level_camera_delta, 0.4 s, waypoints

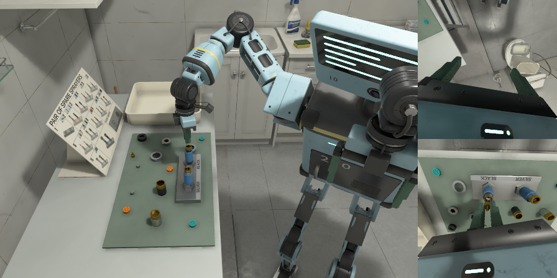R -83 750 902, 0 100 0, 27 0 -96, 13. L 297 462 404, 0 100 0, 85 0 -52, 110. Base. Camera 912, 0 64 77, 100 0 0

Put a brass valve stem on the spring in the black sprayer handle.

R504508498500500499498 L500500500 B500500500
